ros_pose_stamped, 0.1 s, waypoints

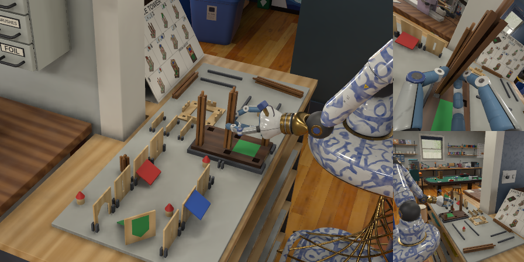R 418 273 139, 96 -3 -26, -3 -100 -2, 10, tips 0 -29 146, 5 1 146, -5 2 146. Base. Camera 37 1525 991, 30 -77 -57, -92 -40 4
pose: {position: {x: 0.4181, y: 0.2733, z: 0.1390}, orientation: {x: 0.794, y: -0.018, z: 0.608, w: 0.003}}
gripper: {position: 0.0100}
thumb: {thumb_x: 0.0000, thumb_y: -0.0285, thumb_z: 0.1457}
index: {index_x: 0.0049, index_y: 0.0012, index_z: 0.1462}
middle: {middle_x: -0.0052, middle_y: 0.0016, middle_z: 0.1462}
base: {forward: 0.0000, left: 0.0000, turn_left: 0.000}

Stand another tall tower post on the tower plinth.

pose: {position: {x: 0.4174, y: 0.2754, z: 0.1346}, orientation: {x: 0.798, y: -0.014, z: 0.602, w: 0.015}}
gripper: {position: 0.0224}
thumb: {thumb_x: 0.0000, thumb_y: -0.0096, thumb_z: 0.1373}
index: {index_x: -0.0213, index_y: -0.0126, index_z: 0.1249}
middle: {middle_x: 0.0211, middle_y: -0.0125, middle_z: 0.1249}
base: {forward: -0.0001, left: -0.0005, turn_left: 0.000}
